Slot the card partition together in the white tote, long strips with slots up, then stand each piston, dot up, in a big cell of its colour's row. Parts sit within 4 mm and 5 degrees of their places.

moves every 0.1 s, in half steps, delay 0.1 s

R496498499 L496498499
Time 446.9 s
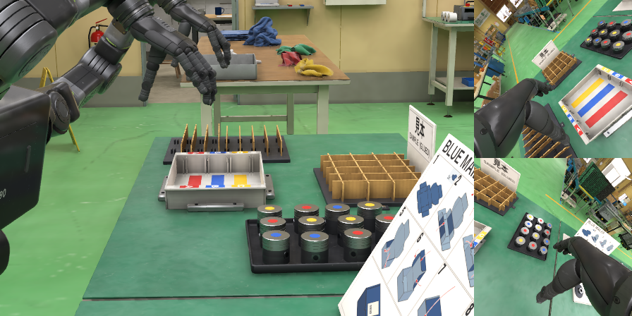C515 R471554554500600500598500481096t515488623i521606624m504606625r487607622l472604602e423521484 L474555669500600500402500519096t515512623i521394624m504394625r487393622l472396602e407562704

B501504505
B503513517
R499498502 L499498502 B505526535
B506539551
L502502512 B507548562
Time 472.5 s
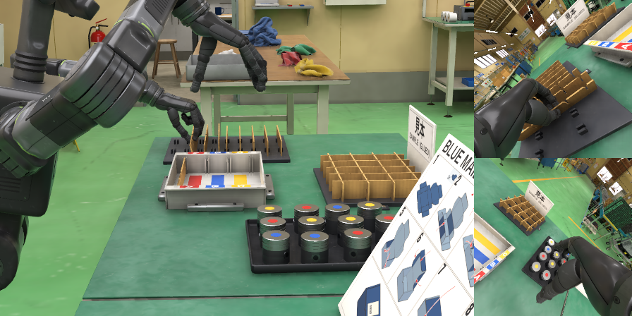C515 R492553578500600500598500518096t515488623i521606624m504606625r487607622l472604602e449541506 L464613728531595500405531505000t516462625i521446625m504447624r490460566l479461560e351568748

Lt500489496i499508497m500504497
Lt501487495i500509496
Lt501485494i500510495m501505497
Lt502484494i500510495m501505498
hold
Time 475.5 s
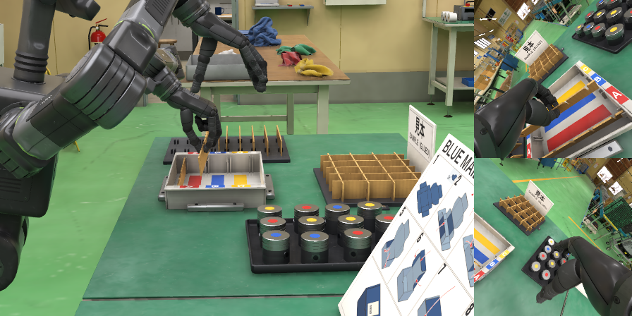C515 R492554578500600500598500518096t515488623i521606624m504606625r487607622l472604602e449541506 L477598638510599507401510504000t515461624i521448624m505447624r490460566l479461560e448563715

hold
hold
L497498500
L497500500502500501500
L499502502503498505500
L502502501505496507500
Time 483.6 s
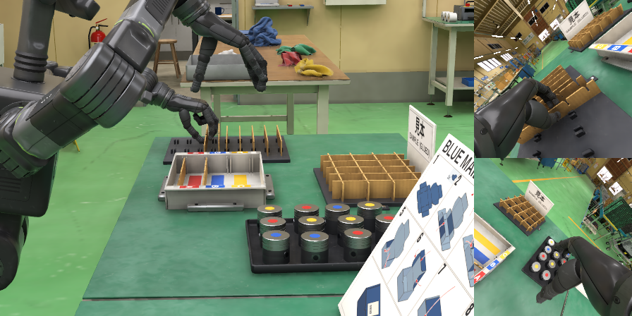C515 R492553578500600500598500518096t515488623i521606624m504606625r487607622l472604602e449541506 L473613727536593500407536504013t515467625i523439625m506439625r490460566l479461560e358574751

L498498499
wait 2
Lt501492499i498507499m498509498
hold
Li498507499
Li499504500
Lt500495500i499507499m500502500
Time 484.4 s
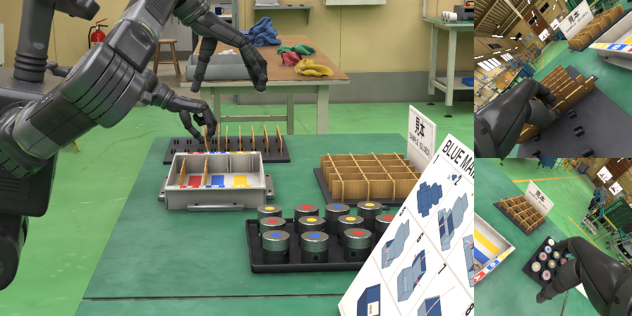C515 R492553578500600500598500518096t515488623i521606624m504606625r487607622l472604602e449541506 L473613727536593500407536504001t516461624i521445625m504447624r490460566l479461560e358574751

Lt500492499i499508499m501503500
Lt501489498i499510497
Lt501487496i499510496m501504499
Lt501485494i499504498m500504497
Li500499499m499504496
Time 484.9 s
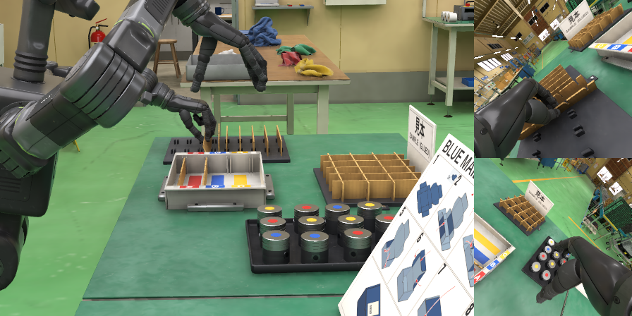C515 R492553578500600500598500518096t515488623i521606624m504606625r487607622l472604602e449541506 L473613727536593500407536504000t515461625i521448625m505448625r490460566l479461560e358574751

hold
Lt499498499i501503499m500501500
Li501508497m501502500
L498490499t499500498i500511495m501504499
L498476499t499497497i499511495m501505498
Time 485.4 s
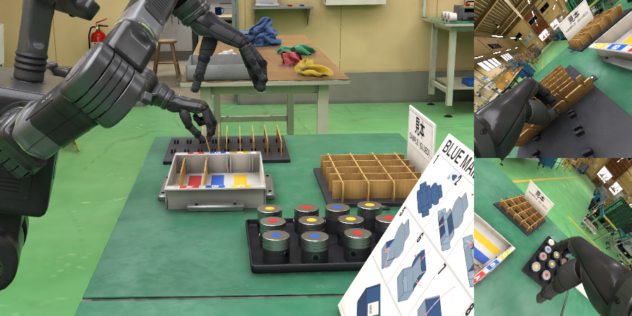C515 R492553578500600500598500518096t515488623i521606624m504606625r487607622l472604602e449541506 L473613727536593500407536504000t515461625i522446625m504447624r490460566l479461560e358574751

L498454499t500493497i498510495m501505498
L498434499t500488497m500504498
L503428479500500503500
L510434443500500506500
L519450408502500507500
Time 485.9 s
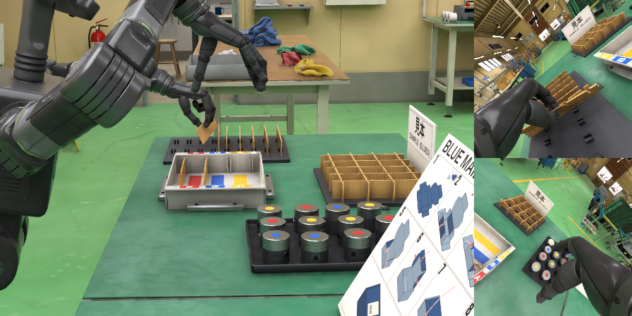C515 R492553578500600500598500518096t515488623i521606624m504606625r487607622l472604602e449541506 L473600724535594500406535504000t514463624i520450623m504449624r490460566l479461560e363574752

L523472392503500508500t501492498i502496502m500498500
L524486388503500508500t502488497m500497500e615494508
L524494385502500510500t503485496i503497502m499497499e622484500
L521496385502500510500t503484496e634484487
L521498385502500510500i500505499m500504498e639484475
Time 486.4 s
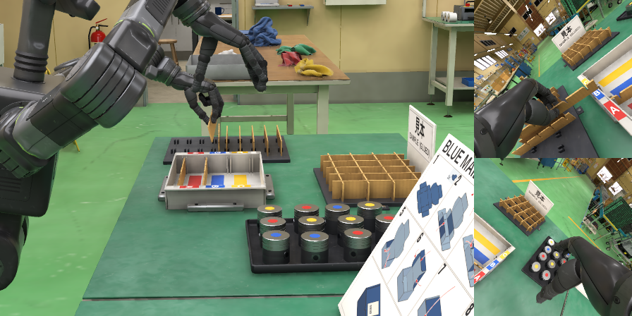C515 R492553578500600500598500518096t515488623i521606624m504606625r487607622l472604602e449541506 L479595698528596502404527505000t515458624i523443626m504444624r490460566l479461560e391572753

L522498384502500510500i497511497m501509498e641484464
L522494387503500508500e636476451
L521498385502500510500e632474437
L521498385502500510500t499502499m501504499e625472424
L522498387501500508500t499502497m501505497e614472416
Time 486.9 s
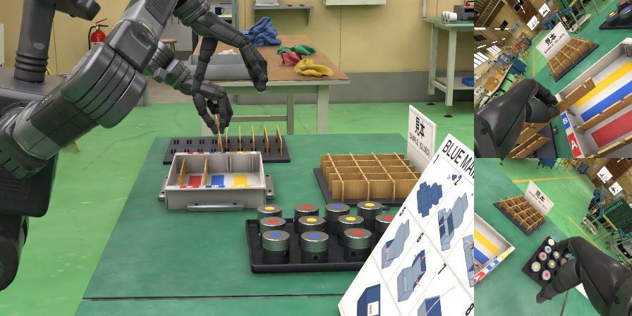C515 R492553578500600500598500518096t515488623i521606624m504606625r487607622l472604602e449541506 L484595669519598504402519505000t516458625i522444627m504446625r490460566l479461560e425567739

L521498385502500507500t498506497m501506496
L520502395502500507500t499500495i499507497m500506495
L518502407502500507500t500493495i499507497
L512508431502500507500t502487497i499505498m499501499
L508512451
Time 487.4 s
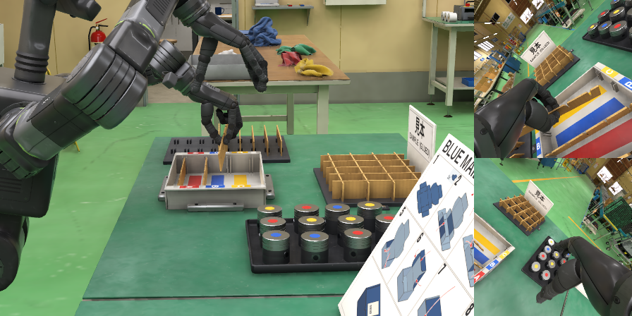C515 R492553578500600500598500518096t515488623i521606624m504606625r487607622l472604602e449541506 L490596643512599506401512505000t514466622i520452624m504451621r490460566l479461560e446562718

L502512473
Li500506497m501497503
L498500499t502490497i500507497m502497504
hold
hold
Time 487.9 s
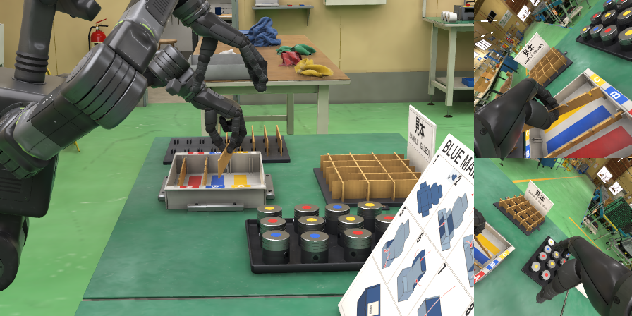C515 R492553578500600500598500518096t515488623i521606624m504606625r487607622l472604602e449541506 L491598638511599507401511505000t513462623i520450624m505445626r490460566l479461560e448563715

Lm500503498
Lm499506496
L496498505
hold
L496498505
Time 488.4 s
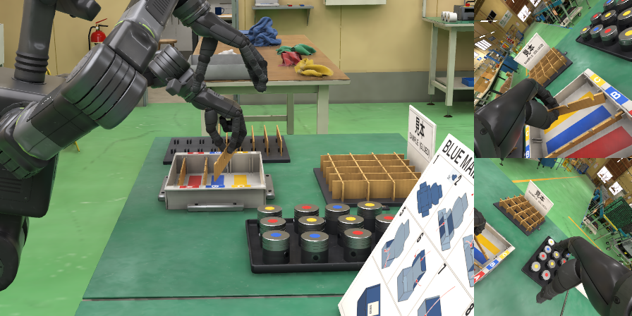C515 R492553578500600500598500518096t515488623i521606624m504606625r487607622l472604602e449541506 L490598638511599506401511505000t513462623i520450625m504447625r490460566l479461560e448563715

Lm500502498
Lm500503497
Lm500504497
L499498502500498500500m500506497
L499498502496490499500m500507497
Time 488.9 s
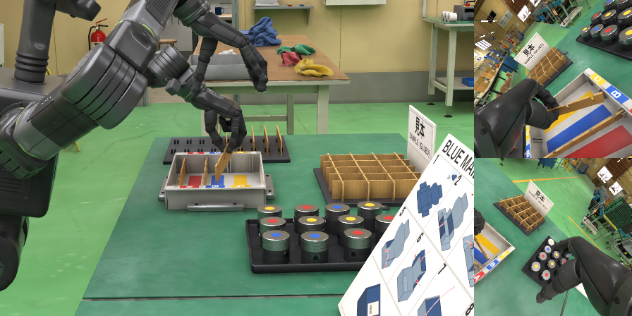C515 R492553578500600500598500518096t515488623i521606624m504606625r487607622l472604602e449541506 L490598639511599506401511505000t513462623i520450625m504447624r490460566l479461560e448563715

L499498502490482499500m500507497
L499498502489480498500e502500494
L499500502489478498500
L499500502489478498500
L499500502489480498500
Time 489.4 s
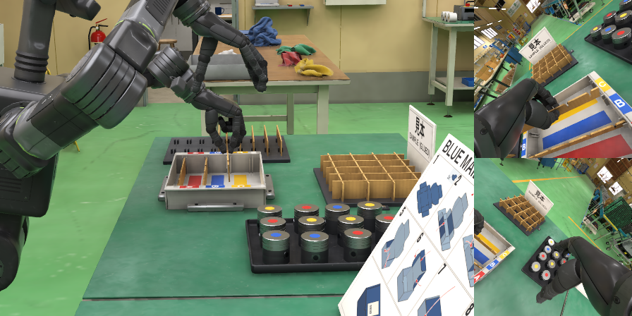C515 R492553578500600500598500518096t515488623i521606624m504606625r487607622l472604602e448541506 L491598638512599500401512489000t514463623i520450625m503449623r490460566l479461560e449564714

L500498500491488498500
hold
L499498502500498500500
hold
hold
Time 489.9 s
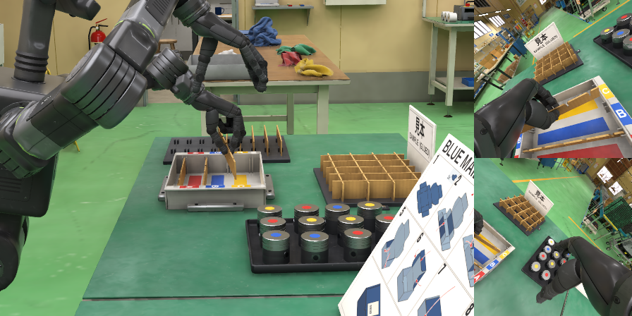C515 R492553578500600500598500518096t515488623i521606624m504606625r487607622l472604602e448541506 L491598638513599497403512481000t514463623i520450625m503449623r490460566l479461560e449564713

L499498502499510502500
L499498502496518505500
L499498504496522507500
L499498504496520507500
hold
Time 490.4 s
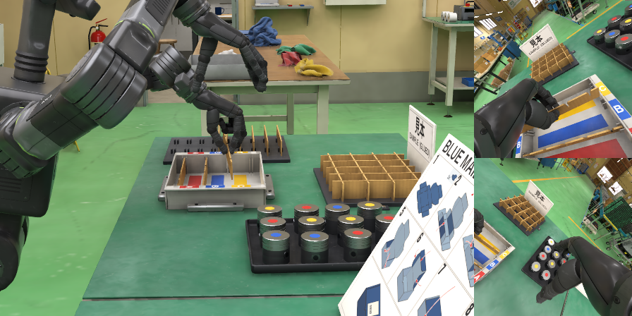C515 R492553578500600500598500518096t515488623i521606624m504606625r487607622l472604602e448541506 L491599638510599494401509490000t514463623i520450625m503449623r490460566l479461560e448566716

L499498502497504500500
hold
hold
hold
L497504500
L497510497
